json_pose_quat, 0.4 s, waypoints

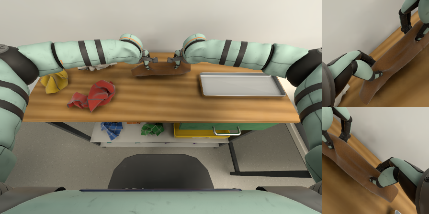R 585 -72 911, 2 14 -99, 100 6 3, 0, tips 13 35 103, 18 47 104, 3 45 103. L 584 61 911, 2 -14 -99, -100 5 -3, 9, tips 14 -31 104, 18 -53 106, 4 -53 106. Base. Head 0 55. Camera 128 0 1355, 47 0 -88, 0 -100 0
{"right": {"position": [0.585, -0.072, 0.911], "rotation": [0.040, -0.684, -0.726, -0.057], "gripper": 0.000, "thumb": [0.013, 0.035, 0.103], "index": [0.018, 0.047, 0.104], "middle": [0.003, 0.045, 0.103]}, "left": {"position": [0.584, 0.061, 0.911], "rotation": [0.040, 0.689, -0.722, 0.056], "gripper": 0.009, "thumb": [0.014, -0.031, 0.104], "index": [0.018, -0.053, 0.106], "middle": [0.004, -0.053, 0.106]}, "base": [0.000, 0.000, 0.000], "head": [-0.002, 0.960]}

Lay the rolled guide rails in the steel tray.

{"right": {"position": [0.584, -0.072, 0.916], "rotation": [0.041, -0.684, -0.726, -0.057], "thumb": [0.018, 0.063, 0.086], "index": [0.016, 0.029, 0.096], "middle": [0.004, 0.038, 0.100]}, "left": {"position": [0.583, 0.060, 0.915], "rotation": [0.039, 0.688, -0.722, 0.057], "gripper": 0.000, "thumb": [0.017, -0.063, 0.086], "index": [0.017, -0.030, 0.095], "middle": [0.004, -0.040, 0.100]}, "head": [-0.004, 0.960]}
